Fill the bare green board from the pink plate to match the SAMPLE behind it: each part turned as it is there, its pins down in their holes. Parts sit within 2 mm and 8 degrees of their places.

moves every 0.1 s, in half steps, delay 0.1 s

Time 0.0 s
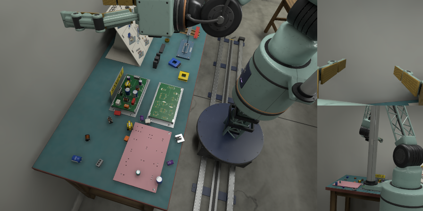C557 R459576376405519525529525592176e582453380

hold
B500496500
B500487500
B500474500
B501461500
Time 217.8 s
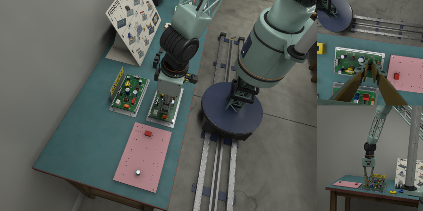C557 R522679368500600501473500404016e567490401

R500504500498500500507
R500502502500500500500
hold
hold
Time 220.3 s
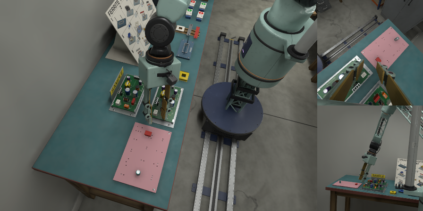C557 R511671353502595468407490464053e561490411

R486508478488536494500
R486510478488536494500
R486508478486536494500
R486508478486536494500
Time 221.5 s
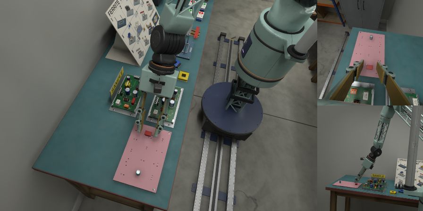C557 R504677342487587452404500527053e557496408

hold
hold
hold
R502508500500500500484
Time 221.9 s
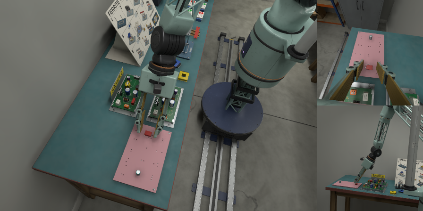C557 R504677342486587452404500528053e557496408

R502516500
R500520500
R500516500
R500512500
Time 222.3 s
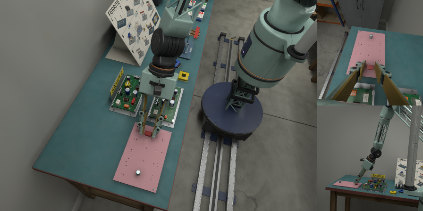C557 R504680342486587452404500528037e556498407

R500510500
hold
hold
hold
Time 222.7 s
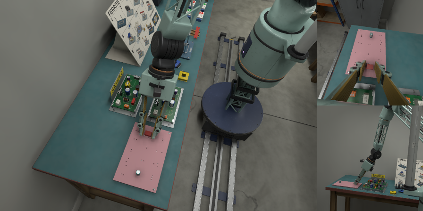C557 R504682342486587452404500528037e555500406

R500500500500500500463
R500500500
hold
hold
hold
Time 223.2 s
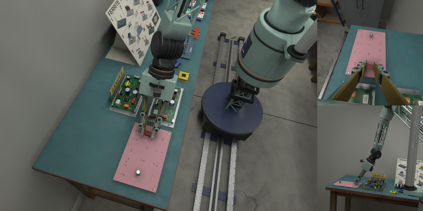C557 R504682342486587452404500528026e555500406

hold
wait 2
R500494500
R500488500
R502486500
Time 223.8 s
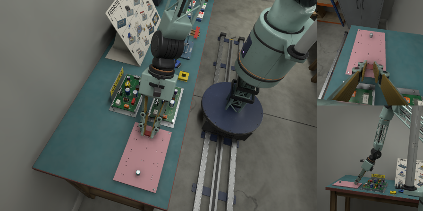C557 R504681342486587452404500528026e555499406

R506490498
R508496498
R508502498
R504508498
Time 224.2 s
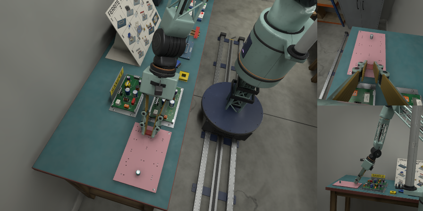C557 R505679342486587452404500528026e556497407

R502512498
R500512500
R500510500
hold
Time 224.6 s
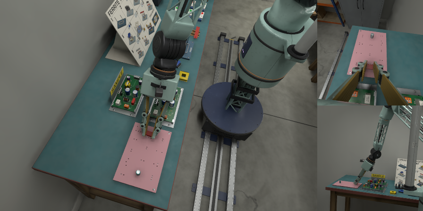C557 R506681341486587452404500528026e556499406

hold
hold
R500500500500500500510
hold
hold
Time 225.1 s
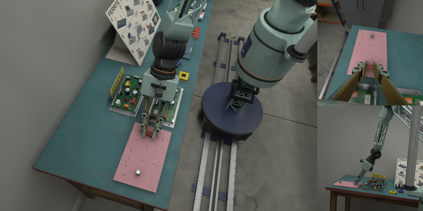C557 R506682341486587452404500528027e555499406

hold
hold
hold
R500494500500500500517
R500486500
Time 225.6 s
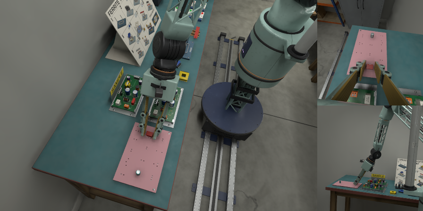C557 R506682341486587452404500528039e555499406

R500480500
R500482500
R500486500
R500490500
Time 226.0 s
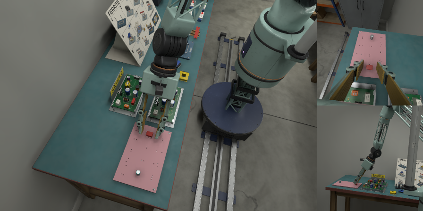C557 R505678341486587452404500528053e557497407

hold
hold
hold
R500508500500500500484
R500516500
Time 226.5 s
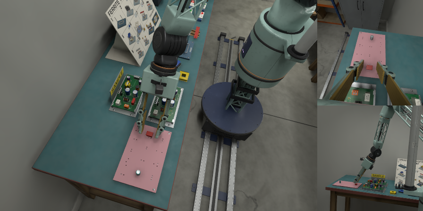C557 R505677341486587452404500528053e557496407

R500520500
R500516500
R500512500
R500508500
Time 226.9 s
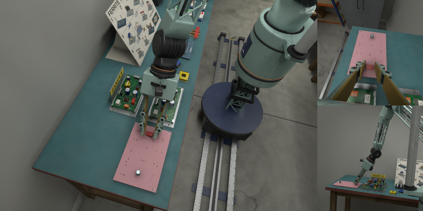C557 R505680341486587452404500528037e556498406

R502504500
hold
hold
R500500500500500500463
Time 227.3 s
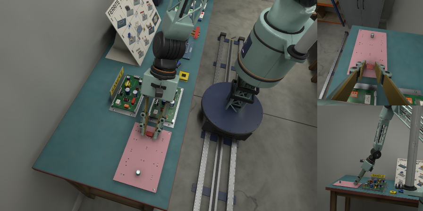C557 R506682341486587452404500528037e555499406

hold
hold
hold
hold
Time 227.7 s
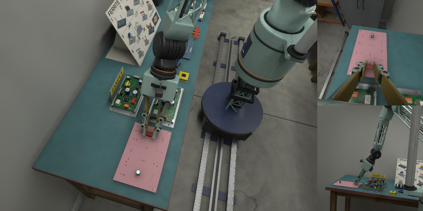C557 R506682341486587452404500528026e555499406

hold
R500496500
R500492500
R500490500
R500490500
hold
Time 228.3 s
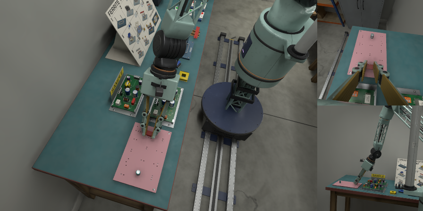C557 R506680341486587452404500528026e556498406

hold
R500504500
R500510500
R500512500
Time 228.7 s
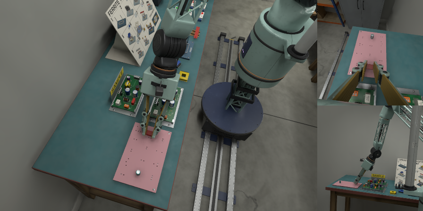C557 R506680341486587452404500528026e556498406

R500510500
R500504500
hold
hold
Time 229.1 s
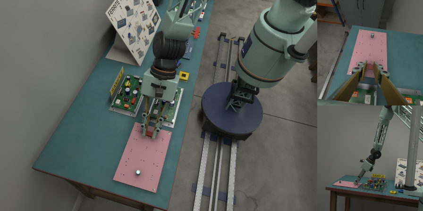C557 R506682341486587452404500528026e555499406

R500500500500500500510
hold
hold
hold
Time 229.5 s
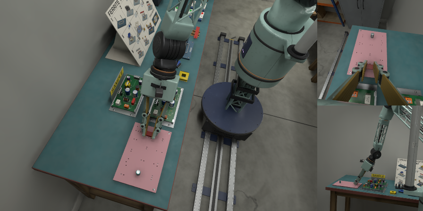C557 R506682341486587452404500528026e555499406

hold
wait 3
R500494500500500500517
R500486500
R500482500
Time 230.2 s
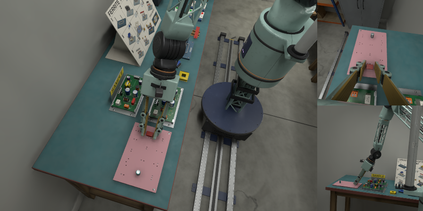C557 R506681341486587452404500528036e555499406

R500482500
R500486500
R500490500500498500500
R500496500
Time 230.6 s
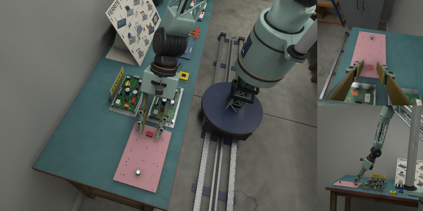C557 R506678341486587452404500528053e557496407

hold
hold
R500508500500500500484
R500516500
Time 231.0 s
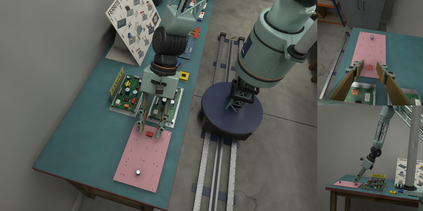C557 R506677341486587452404500527053e557496407

R500518500
R500516500
R500512500
R500510500
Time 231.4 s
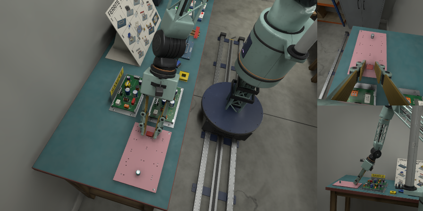C557 R506681341487587452404500527037e556498406

R500504500
hold
hold
R500500500500500500463
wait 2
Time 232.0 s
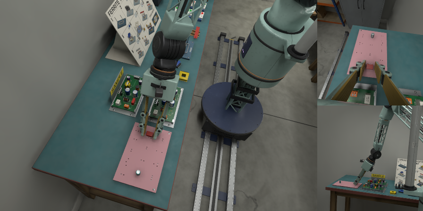C557 R506682341487587452404500527037e555499406

hold
hold
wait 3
R500496500
R500492500
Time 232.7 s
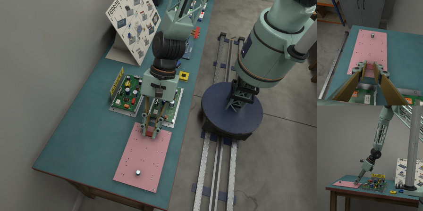C557 R506682341487587452404500527026e555499406

R500488500
R500490500
R500494500
R500498500500502500500
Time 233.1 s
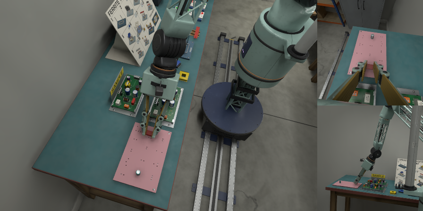C557 R506680341486587452404500527026e556498406

R500506500
R500510500
R500512500
R500510500
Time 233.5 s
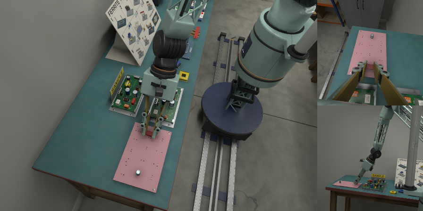C557 R506681341486587452404500528026e556498406

hold
hold
hold
R500500500500500500510
hold
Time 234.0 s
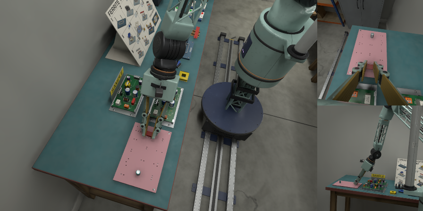C557 R506682341486587452404500528026e555499406

hold
hold
hold
hold
R500494500500500500517
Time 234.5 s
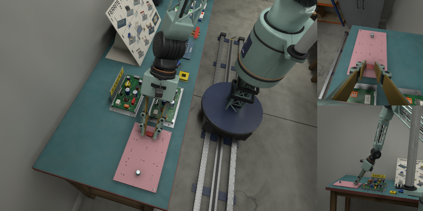C557 R506682341486587452404500528036e555499406

R500486500
R500480500
R500482500
R500488500
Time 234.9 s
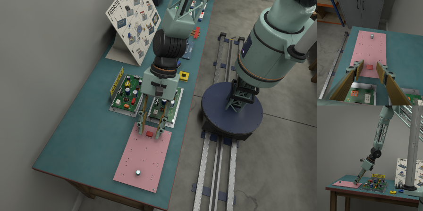C557 R506679341486587452404500528053e556497406

R500490500
hold
hold
hold
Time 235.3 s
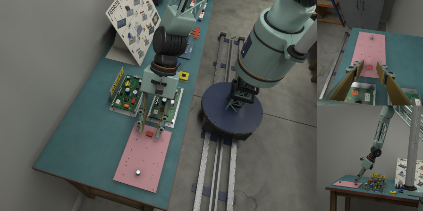C557 R506677341486587452404500528053e557496407

R500508500500498500484
R500516500
R500520500
R500516500
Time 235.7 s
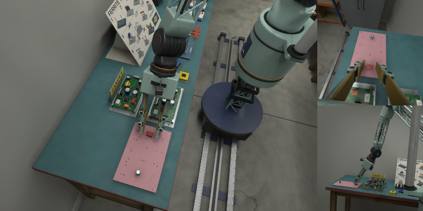C557 R505679341487587452404500527041e557497407

R500512500
R500510500
hold
hold
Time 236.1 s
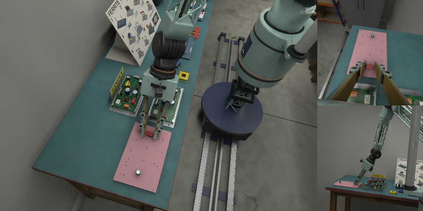C557 R506682341487587452404500527037e555499406

hold
R500500500500500500463
hold
hold
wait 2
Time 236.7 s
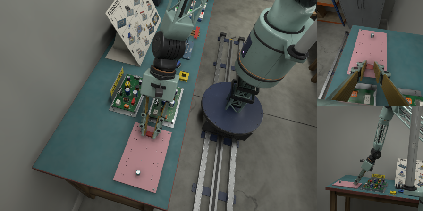C557 R506682341486587452404500527026e555499406

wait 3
R500496500
R500492500
R500490500
R500490500
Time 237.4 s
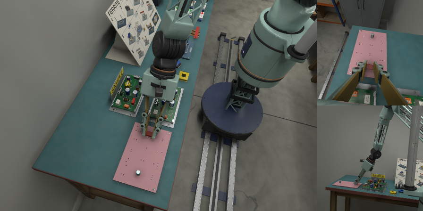C557 R506681341486587452404500527026e556499406

hold
R500496500500502500500
R500504500
R500510500
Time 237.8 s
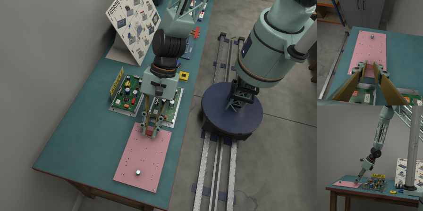C557 R505679341486587452404500527026e556498406

R500512500
R500510500
hold
R500502500
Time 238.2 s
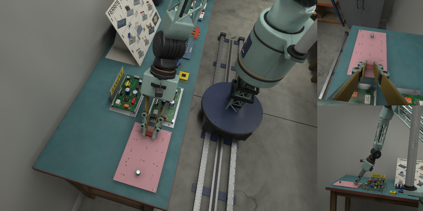C557 R506681341486587452404500528026e555499406

hold
hold
R500500500500500500510
hold
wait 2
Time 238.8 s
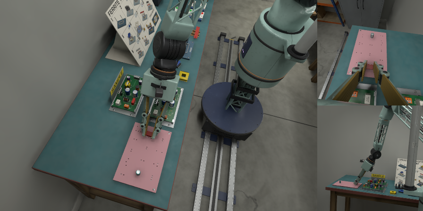C557 R506682341486587452404500528031e555499406

hold
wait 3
R500494500500500500517
R500486500
R500480500
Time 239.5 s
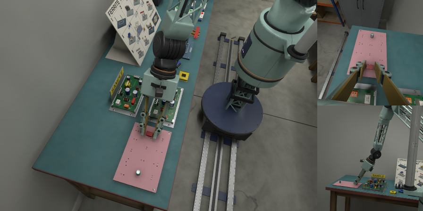C557 R505681341486587452404500528038e555499406

R500482500
R500486498
R500490498
hold
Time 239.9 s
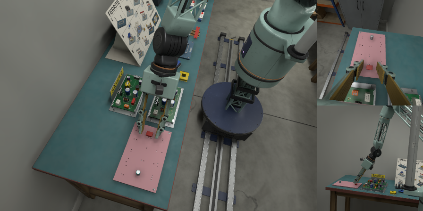C557 R505677341486587452404500528053e557496407

hold
hold
R500508502500500500484
R500516502
R500520502
